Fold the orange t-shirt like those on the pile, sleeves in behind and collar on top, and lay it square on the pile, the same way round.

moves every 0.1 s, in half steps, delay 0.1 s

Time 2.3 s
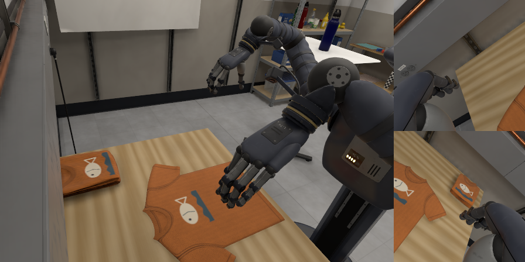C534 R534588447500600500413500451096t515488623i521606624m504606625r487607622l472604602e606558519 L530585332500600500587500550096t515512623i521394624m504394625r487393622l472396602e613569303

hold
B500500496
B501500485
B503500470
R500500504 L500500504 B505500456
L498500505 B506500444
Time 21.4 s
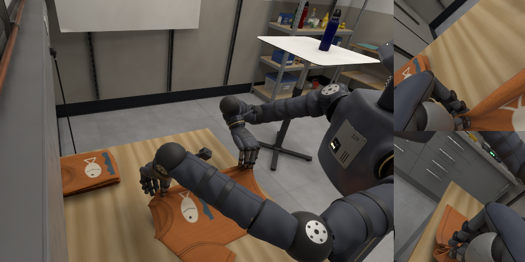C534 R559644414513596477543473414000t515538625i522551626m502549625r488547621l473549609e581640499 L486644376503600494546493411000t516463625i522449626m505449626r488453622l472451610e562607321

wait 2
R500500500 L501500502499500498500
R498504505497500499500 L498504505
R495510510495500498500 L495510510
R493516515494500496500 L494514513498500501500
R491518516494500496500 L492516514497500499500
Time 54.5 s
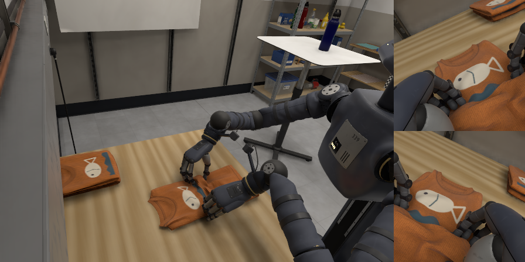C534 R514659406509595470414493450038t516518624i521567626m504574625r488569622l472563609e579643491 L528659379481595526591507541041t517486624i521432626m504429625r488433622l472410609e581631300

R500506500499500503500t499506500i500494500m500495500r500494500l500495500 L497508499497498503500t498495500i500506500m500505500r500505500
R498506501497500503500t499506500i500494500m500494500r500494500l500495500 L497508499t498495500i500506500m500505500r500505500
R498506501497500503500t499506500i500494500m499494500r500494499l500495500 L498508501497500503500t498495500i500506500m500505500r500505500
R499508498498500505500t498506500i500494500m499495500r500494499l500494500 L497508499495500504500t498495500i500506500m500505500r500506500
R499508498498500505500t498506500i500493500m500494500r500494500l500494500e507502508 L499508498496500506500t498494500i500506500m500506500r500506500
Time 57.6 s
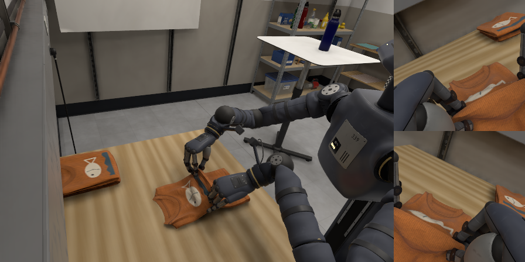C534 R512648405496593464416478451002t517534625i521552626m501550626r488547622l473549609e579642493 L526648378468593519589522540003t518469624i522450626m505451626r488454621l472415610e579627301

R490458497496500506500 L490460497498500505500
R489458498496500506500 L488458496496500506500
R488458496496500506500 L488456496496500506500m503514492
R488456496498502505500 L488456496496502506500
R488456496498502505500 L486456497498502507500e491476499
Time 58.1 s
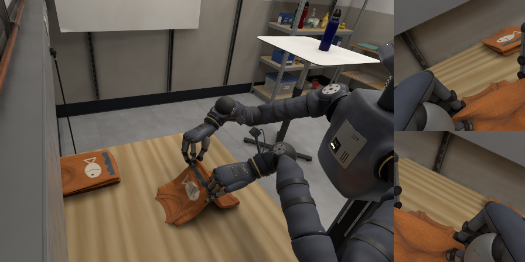C534 R509637404492592461417472452002t517534625i522552626m501550626r488547622l473549609e576639492 L523637377464592516588528539003t518469624i522450626m503452626r488454621l472415610e576623302

R487456499496502508500 L484456497498502507500e490472502
R487456500496502508500 L485456499496502506500e489474500
R485456501496502506500 L483456500496502506500
R485456501496502506500 L483458500498502507500
R484458502498504507500 L481458501498504507500
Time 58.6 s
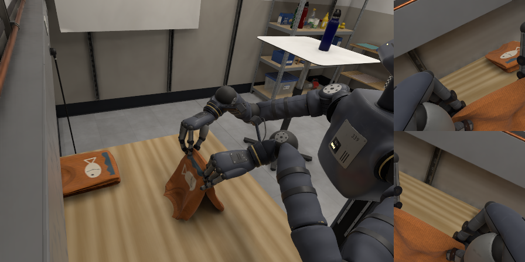C534 R505625404486590458418466454002t517534625i522552626m501550626r488547622l473549609e572634490 L518625377459590514587534536003t518468624i522450626m503452626r488454621l472415610e573616303

R484458502498504507500 L481458501496504508500
R484458502496504506500 L479458501496504506500
R484462504496504506500 L479460501498504505500
R485464506498504505500 L482464503498504505500
R485466506498504505500 L482466503498504507500
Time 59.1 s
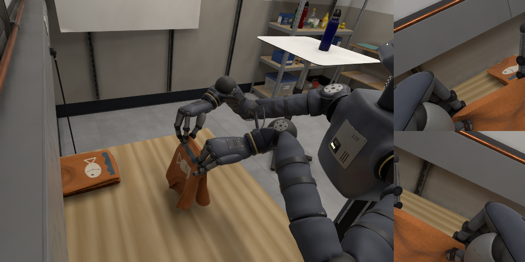C534 R500614404479588457418460458002t517535625i522553626m501550626r488547622l473549609e569629488 L512614377454588514586540532002t518468624i522449626m503452626r488454621l472415610e571611304

R487466505498504505500 L482468504498504507500e494480502
R488470507498504505500 L482470504500504504500
R488474507500504504500 L484472504500504504500
R489476506500504504500 L486476503
R493484503499504503500 L491484503499502503500
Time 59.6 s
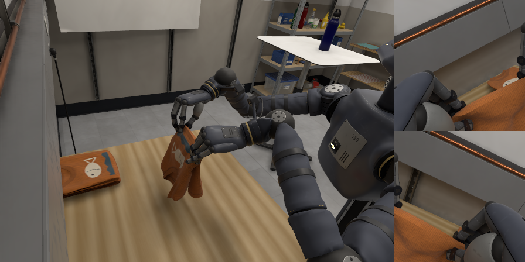C534 R497606406474586457419456462002t517535625i522553626m501550626r488547622l473549609e567626488 L508606378451586514585544528002t518468624i522449626m503452626r488454621l472414610e570607305

hold
hold
hold
hold
hold
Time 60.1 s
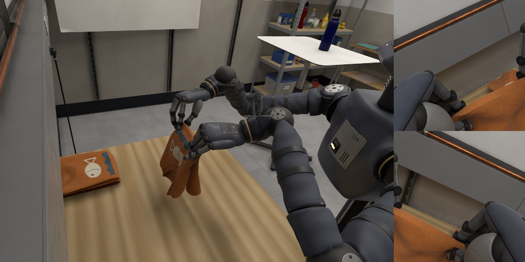C534 R496605406473586457418455463002t517535625i522553626m501551626r488547622l473549609e566625487 L507605378450586514585545528002t518468624i522449626m503452626r488454621l472414610e569606305

hold
hold
hold
hold
hold
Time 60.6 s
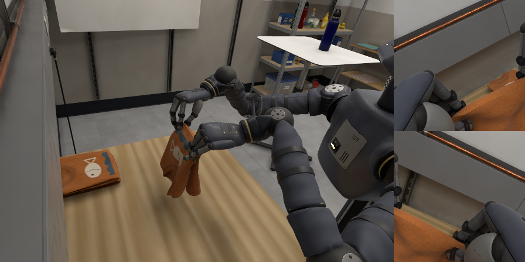C534 R496605406473586457418455463002t517535625i522553626m501551626r488547622l473549609e566625487 L507605378450586514585545528002t518468624i522449626m503452626r488453621l472414610e569606305

hold
hold
hold
hold
hold
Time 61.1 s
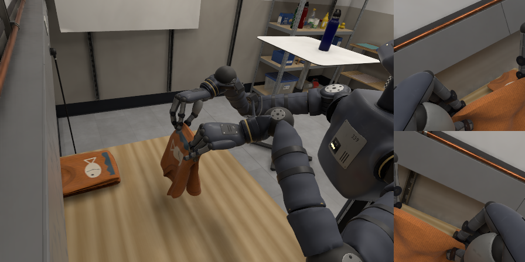C534 R496605406473586457418455463002t517535625i522553626m501551626r488547622l473549609e566625487 L507605378450586514585545528002t518468624i522449626m503452626r488453621l472414610e569606305

hold
hold
hold
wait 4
B500500496
B501500487
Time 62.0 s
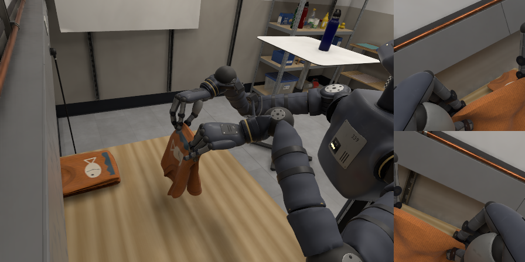C534 R496605406473586457418455463002t517535625i522553626m501551626r488547622l473549609e566625487 L507605378450586514585545528002t518468624i522449626m503452626r488453621l472414610e569606305

B502500474
R500500504 L500500504 B503500462
R500500506 B503500451
B504500442
L501498502 B504500435
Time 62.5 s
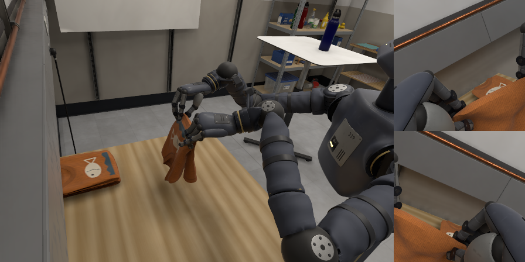C534 R496605423468586460415455472002t517535625i522553626m501551626r488547622l473549609e575625496 L504605394452586519588545519002t518468624i522449626m503452626r488453621l472414610e558606315

R501500502 B505500429
L501500502 B505500424
B506500420
B506500420
R503498501 B506500421
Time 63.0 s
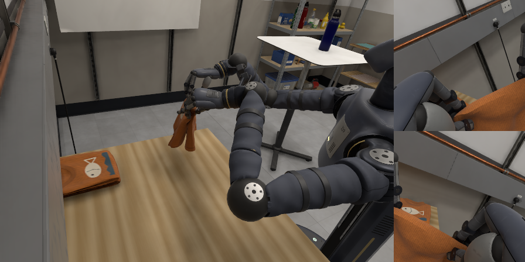C534 R504605466459586469411455495002t516535625i522553626m501551626r488547622l473549609e599625515 L504605436459586531589545495002t519468624i522449626m503452626r488453621l472414610e535606345

L500500500500502500500 B505500425
B504500429
L501498497500500500500 B504500436
B504500445
R499500498 B504500455
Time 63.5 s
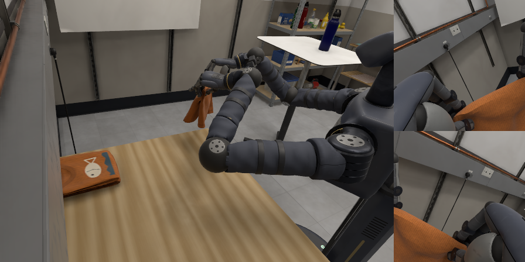C534 R523605505452586481413455519002t516535625i522553626m501551627r488547622l473549609e628625527 L515605476469586541584545471002t520468624i522449626m503453626r488453621l472414610e521606380

R497500497 B503500466
L499500496 B502500477
B501500490
R499498496 L499500496 B506500498
B517500501
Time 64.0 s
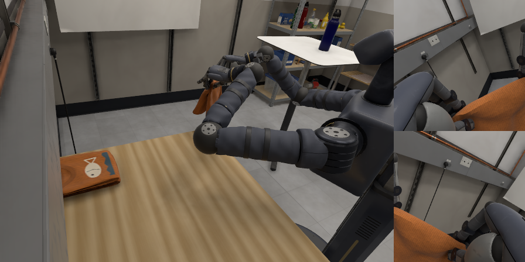C534 R534605520450586487415455529002t515535625i522553626m501552627r488547622l473549609e641625530 L523605492474586544581545461002t520468624i522449626m503453626r488453621l472414610e517606395

B532500501
B545500500
L494504507 B555500500
B560500500
B560500500
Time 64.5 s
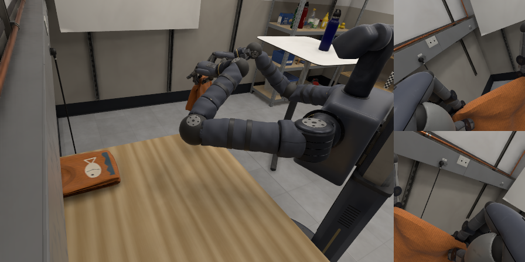C534 R520605531450586487415455529002t515535625i522553626m501552627r488547622l473549609e627625542 L509605503474586544581545462002t520468624i522449626m503453626r488453621l472414610e504606407

B557500500
B550500500
B539500500
B525500500
B511500500
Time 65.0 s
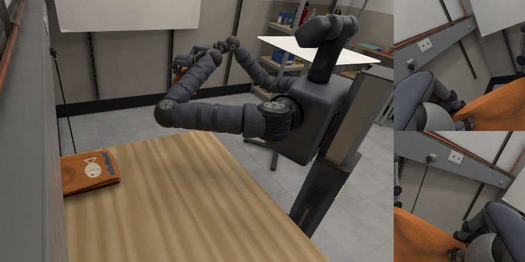C534 R499606551451586487415456529002t515535625i522553626m501552627r488547622l473549609e607625561 L488606523474586544581544462002t520468624i522449626m503453626r488453621l472414610e484606426

R506494493 B502500505
B499500514
B501500525
R496502500 L497502497 B503500534
R495502498 B504500543
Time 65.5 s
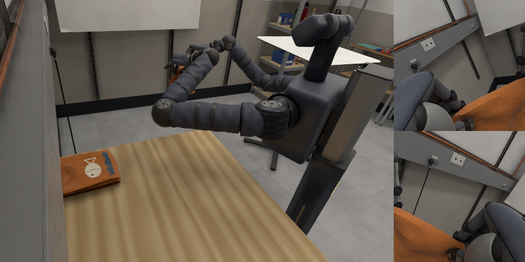C534 R495605548451586485414455526002t515535625i522553626m501552627r488547622l473549609e600625563 L484605520472586543582545464002t520468624i522449626m503453626r488453621l472414610e483606424

B504500551
L501498497 B504500558
L499498498500498500500 B504500564
R499500498 L499500498 B505500570
R499500498500498500500 L499500498 B506500575
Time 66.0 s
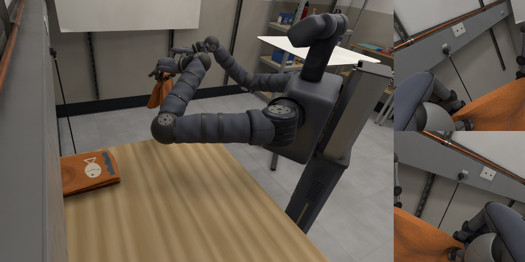C534 R474605524455586476411455509002t516535625i522553626m501552627r488547622l473549609e575625559 L469605494464586537588545481002t520468624i522449626m503453626r488453621l472414610e487606400

R499500498 B506500579
B506500581
B506500583
B506500583
B506500583
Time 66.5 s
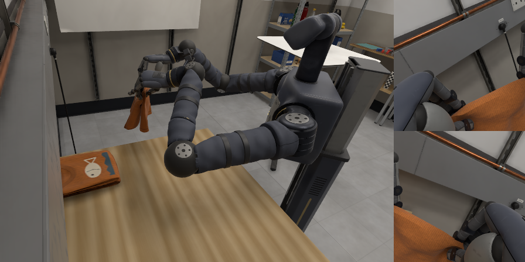C534 R453605482464586464412455482002t517535625i522553626m501551626r488547622l473549609e541625545 L458605452455586525589545508002t519468624i522449626m503453626r488453621l472414610e502606367

B507500580
B506500577
B506500573
B505500568
B505500561
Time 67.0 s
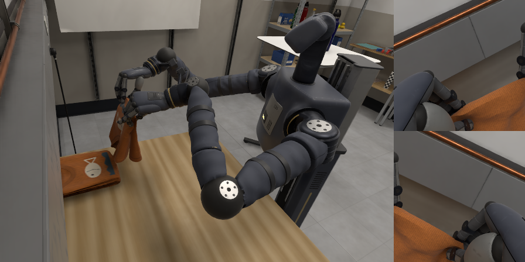C534 R446605436476586455421456458001t518535625i522553626m501550626r488547622l473549609e511625521 L458605408450586511583545533002t519468624i522449626m503452626r488453621l472414610e525606339

B504500553
B504500545
L500500504 B503500537
R500498504 B502500528
B501500518
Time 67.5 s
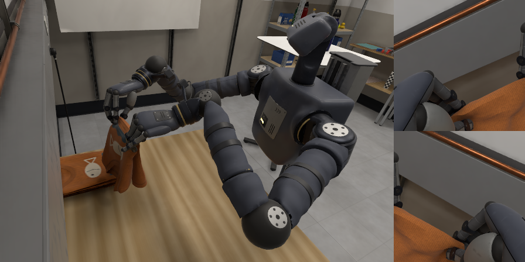C534 R448605405485586451431455443001t518535625i522553626m502550626r488547622l473549609e497625501 L466605381449586501575545548002t518468624i522449626m503452626r488453621l472414610e544606326

R500498504 L499498503 B501500508
hold
R499500503
hold
hold
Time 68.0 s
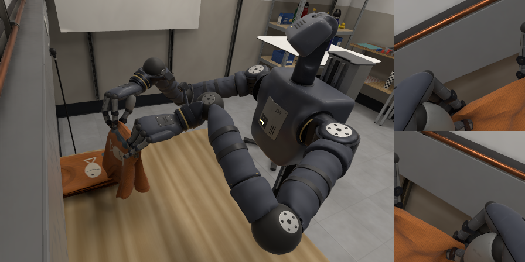C534 R449605401487586450433455441001t518535625i522553626m502550626r488547622l473549609e494625498 L467605377449586499574545551002t518468624i522449626m503452626r488453621l472414610e548606324

hold
hold
hold
hold
hold
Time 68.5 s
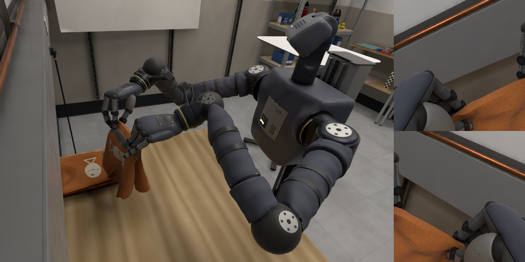C534 R449605401486586450432455441001t518535625i522553626m502550626r488547622l473549609e494625498 L467605377449586499574545551002t518468624i522449626m503452626r488453621l472414610e547606324

hold
hold
hold
hold
R499500503 L499500503
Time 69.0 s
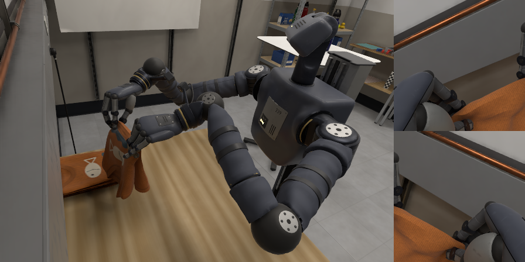C534 R449605401486586450432455441001t518535625i522553626m502550626r488547622l473549609e494625498 L467605377449586499574545551002t518468624i522449626m503452626r488453621l472414610e547606324

R493500511499502503500 L495500508499502503500
R487500522497504503500 L487500516497504503500
R481500529496506506500 L479500523496504506500
R478502532496506506500 L474500527494504507500
R475502531495504508500i496470484 L470502528495506508500
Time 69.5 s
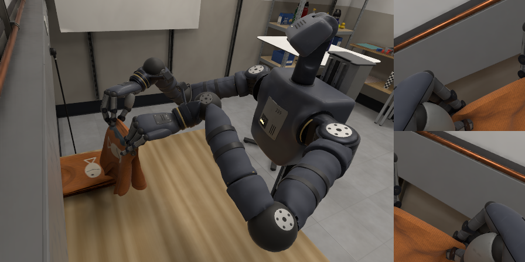C534 R447605404483584449432453444001t518535625i522553626m502550626r488547622l473549609e495626501 L465605379446584499574547548002t518468624i522449626m503452626r488453621l472414610e545607326

R471502532493506509500 L468502529493506509500
R471502530493506511500 L466504528493506511500
R469502531492506512500 L463502527492506512500
R466504528492506512500 L462502523492506514500
R464504524492506514500 L461502521492506514500e487502516
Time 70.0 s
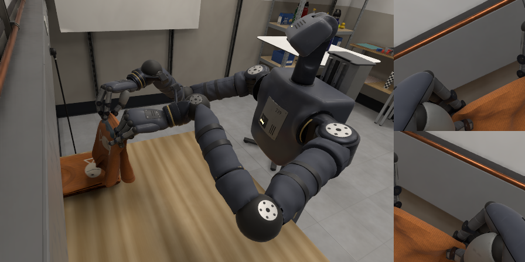C534 R439605412473579445434443450001t518536625i522553626m502550626r488547622l473549609e498630508 L455606387439579497572556541002t518467624i522449626m503452626r488453621l472414610e540608332

R465504520490506514500 L461504517492506514500e490502512
R466504517490504514500 L461504515491504516500e489502515
R464506513490504514500 L459506511491504516500e489510517
R463506510491504516500 L458506507491504516500e492512514
R462508506491504516500 L458508503490504514500
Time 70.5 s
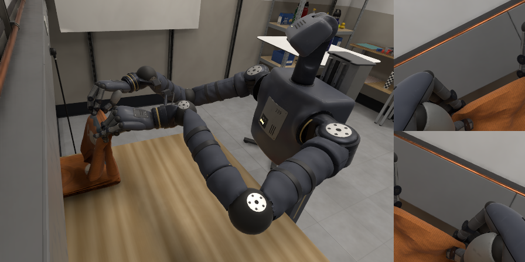C534 R429606418461570441440432458001t518536625i522554627m501550626r488547622l473549609e500634511 L444606391429570494565568533002t519467624i522448626m503452626r488453621l472414610e537609336

R463506503490504514500 L460508500493504515500
R464508501492504514500 L461508499493504515500
R465508498492504514500 L465508498492502514500
R471508496494502513500 L468504495494502513500
R475506496495502510500 L474504495495502510500
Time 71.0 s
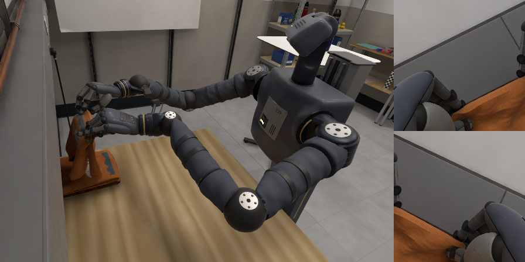C534 R418608418450560437449421466001t519536625i522554627m501550626r488547622l473549609e501637509 L433608391421560491556579525002t519467624i522448626m503452626r488453621l472414610e536613339

R487502499 L486504497
L496502500499500503500
R500498500498500501500
hold
R500500500
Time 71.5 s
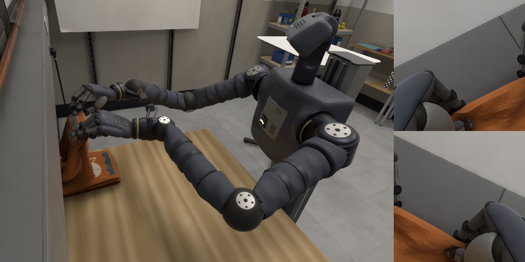C534 R415609418447556437452418468000t519537625i522554627m501550626r488547622l473549609e501637508 L429609391418556490553582523002t519467624i522448626m503452626r488453621l472414610e535614340

hold
hold
R502498499 L502498499
hold
hold
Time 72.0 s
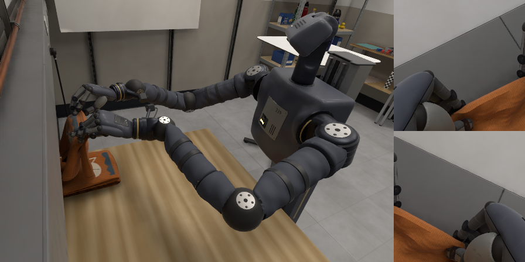C534 R415609418447556436452418468000t519537625i522554627m501550626r488547622l473549609e501637508 L429609391418556490553582523002t519467624i522448626m503452626r488453621l472414610e535614340

hold
hold
hold
hold
hold
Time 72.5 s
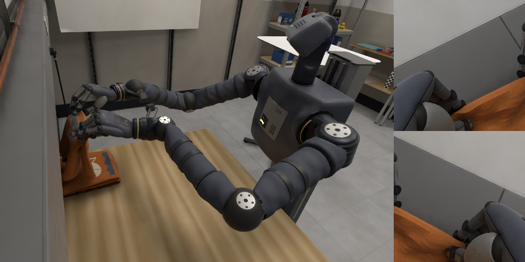C534 R415609418447556436452418468000t519537625i522554627m501550626r488547622l473549609e501637508 L429609391418556490553582523002t519467624i522448626m503452626r488453621l472414610e535614340

hold
hold
Li496525487l497494498
Ll494507502
Ll498517503
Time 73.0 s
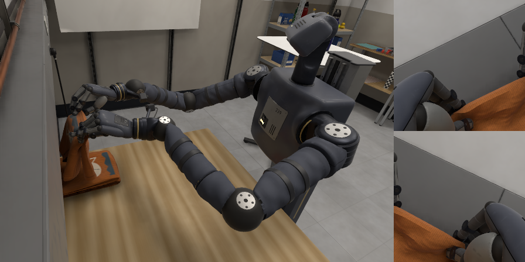C534 R415609418447556436452418468000t519537625i522554627m501550626r488547622l473549609e501637508 L429609391418556490553582523001t519466624i522448626m503452626r488453621l472413610e535614340

Ll498517503
Ll500511501
Ll499505500
Ll499501500
Ll498497500
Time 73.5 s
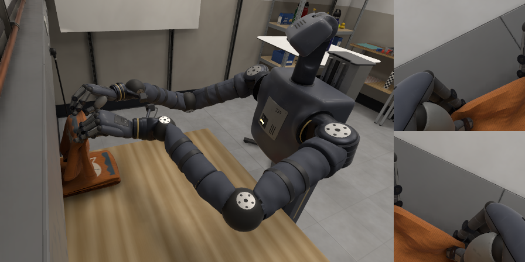C534 R415609418447556436452418468000t519537625i522554627m501550626r488547622l473549609e501637508 L429609391418556490553582523001t519466624i522447627m503452626r488453621l468433613e535614340

hold
Ll499498500
hold
Ll501501500
hold
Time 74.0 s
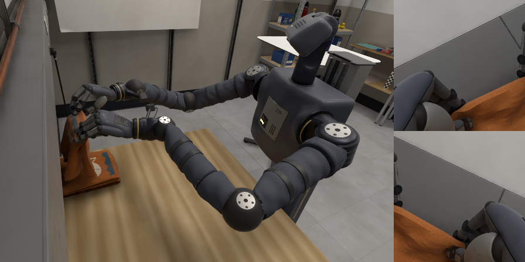C534 R415609418447556436452418468000t519537625i522554627m501550626r488547622l473549609e501637508 L429609391418556490553582523001t519466624i522447627m503452626r488453621l466431613e535614340

hold
R497502499498500505500 L497502499498500505500l501501500
R495506498495500508500 L494506496495500508500
R492512495493500511500 L492510495493500511500e502506499
R490512495493500515500t503545473 L490510495491500516500
R488512496492500518500 L488512496490500519500
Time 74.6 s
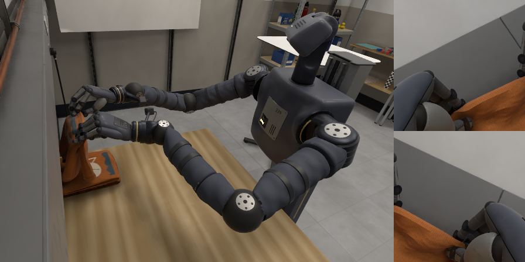C534 R414610417444551435456415471000t519537625i522555627m501550626r488547622l473549609e502638507 L428610390415551489548585521001t519466624i522447627m503452626r488453621l468433613e535615340

R488512496490500519500 L488514496491500516500
R487512494489500517500 L488512496491500516500
R487510494491500516500 L487510494491500516500i496527487
R490508495492500514500 L490512495492500514500
R493508498493500511500 L492508496493500511500
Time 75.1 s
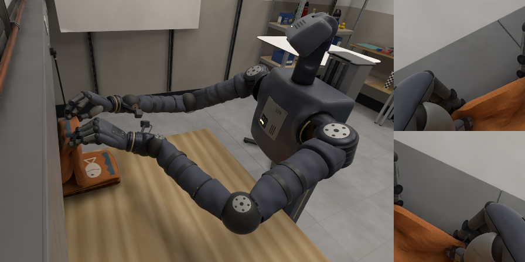C534 R410612415437536431471407478000t519538624i522555627m501550626r488547622l473549609e502637508 L424612388408536485535593513001t519465624i522446627m503452626r488453621l468433613e536620342

R496506500
hold
L500500500501500502500
hold
hold
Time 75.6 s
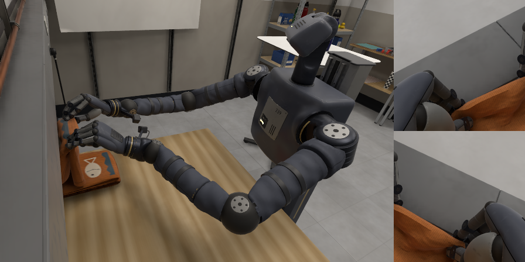C534 R409613415435531430475405481000t519538624i522555627m501550626r488547622l473549609e501636508 L423613388406531484529595510001t519465623i522446627m503452626r488453621l468433613e535621343

hold
hold
hold
hold
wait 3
R497504497499500503500 L497504499499500503500
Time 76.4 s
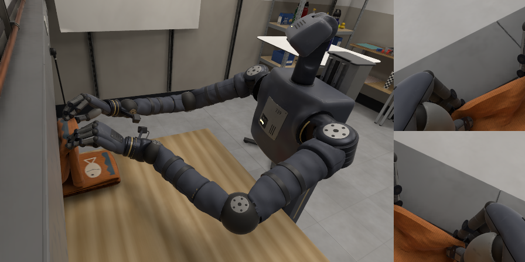C534 R409613415435531430475405481000t519538624i522555627m501550626r488547622l473549609e501636508 L423613388406531484529595510001t519465623i522446627m503452626r488453621l468433613e535622344

R494510496496500506500 L494512496498500505500
R489516493495500508500 L489518493496500508500
R486520492495500508500 L486518492495500508500
R484518491495500508500 L485516493495500508500
R483516489496500508500 L484516491495500508500
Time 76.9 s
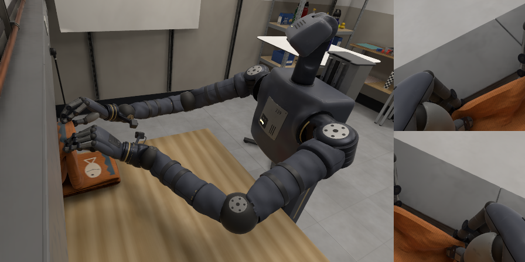C534 R406616414434525429480403484000t519538624i522555627m501550626r488547622l473549609e500635506 L421616387405526483525597508001t519465623i522446627m503452626r488453621l468433613e535624345

R481514490496500508500 L481516490496500508500
R481514488496500508500 L481514488496502506500
R481510488498500505500 L481510490498502505500
R483508489497500503500 L483508489498500505500
R484506491498500505500 L484508491
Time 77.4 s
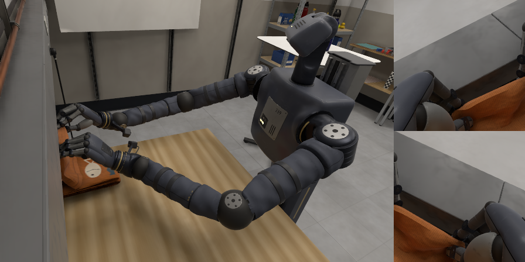C534 R401620411433519428486402487000t519538624i522556627m501550626r488547622l473549609e497632498 L416620384403519483518598504001t519465623i522446627m503452626r488453621l468433613e534625349

R486508492 L487506494499500503500
R497506499501500497500 L497506499500500500500
R508508505504502494500 L508508504502500495500e504498492
R514510510505502492500 L515510507505500492500e506500487
R516512509505500490500 L518510508507500489500
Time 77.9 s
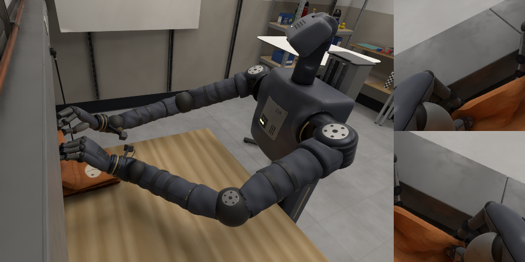C534 R399622410432519429487402487000t519538624i522556627m501550626r488547622l473549609e497631495 L414622383403519483518598504001t519465623i522446627m503452626r488453621l468433613e533625351

R519516510507498489500 L519516510506500487500
R521516511506498487500 L519516510506500487500
R522516513508500486500 L521516511508498486500
R524518512508500486500 L522516513510500486500
R524518512509500484500 L524518512509500484500
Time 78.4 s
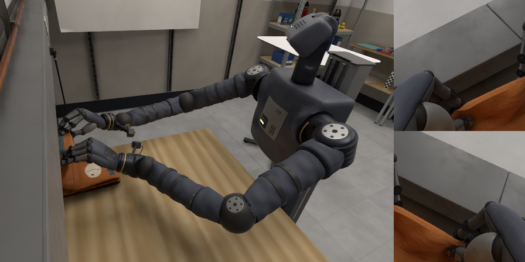C534 R405626413435530430476405481000t519538624i522555627m501550626r488547622l473549609e500635504 L419626386406530484529595510001t519465623i522446627m503452626r488453621l468433613e535627347

R522518513508500482500 L524520512509500484500
R522518513509500484500 L524520512509500484500
R524520512509500484500 L522520513509500484500
R522520513509500484500 L522518513508500482500e505498492
R521520511509500484500 L521518511509500484500e504496492
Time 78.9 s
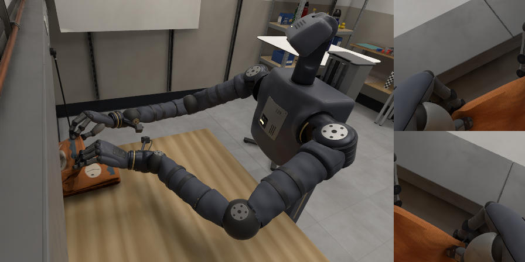C534 R411632416441545433462411474000t519538624i522555627m502550626r488547622l473549609e505642510 L425632389412545487543589517001t519465623i522446627m503452626r488453621l468433613e538629345

R521518511510500486500 L521518509508500486500
R521518509508500486500e518522502 L519520510508500486500
R516516509506500487500e515518501 L519516510508500486500
R515514507507500489500e511514502 L516514509506500487500
R514512508505500492500e508510505 L514512508505500490500
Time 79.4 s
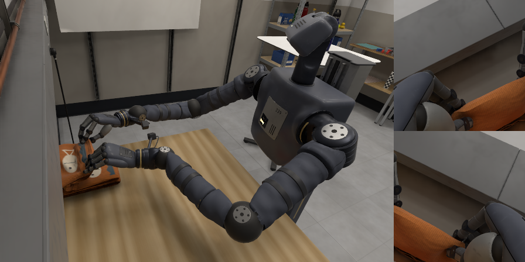C534 R416638419448557437450419468000t519538624i522555627m502550626r488547622l473549609e509647511 L431638392419557491554581524001t519465624i522446627m503452626r488453621l468433613e539629343

R513512506505500492500e507508506 L511510507505500492500
R507506506e503504503 L508506504
R503500501501500497500
hold
R500500500
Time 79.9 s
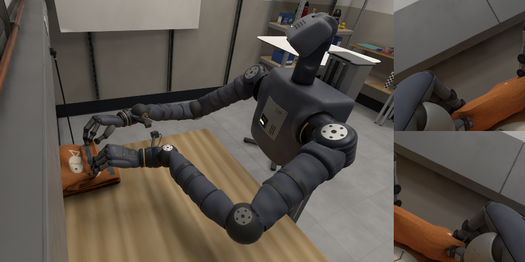C534 R419640421451562439446424465000t519538624i522555627m502550626r488547622l473549609e511649512 L434640394422562493559576526001t519465624i522446627m503452626r488453621l468433613e540629342

hold
hold
R504502500501500497500 L503502503501500497500
R507506502502500495500 L506506504502500495500
R510508505504500494500 L508506505504500492500
